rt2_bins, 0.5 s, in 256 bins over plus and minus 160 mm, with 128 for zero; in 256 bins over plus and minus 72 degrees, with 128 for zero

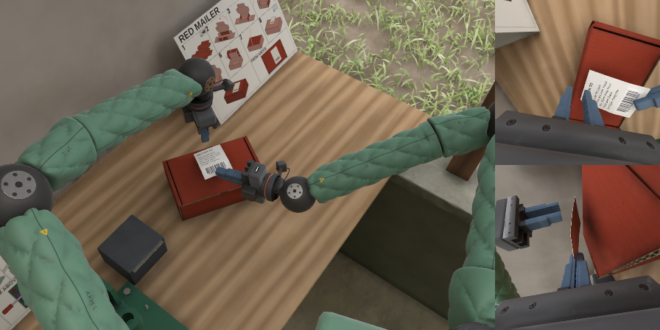R 730 -47 119, 73 67 -13, -10 -9 -99, 0. L 853 -46 139, 0 0 -100, -100 3 0, 20. Base. Camera 41 175 1149, 54 -23 -81, -40 -92 0

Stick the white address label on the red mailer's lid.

0 126 126 111 128 128 128 255 102 129 96 128 128 128 210 128 128 128
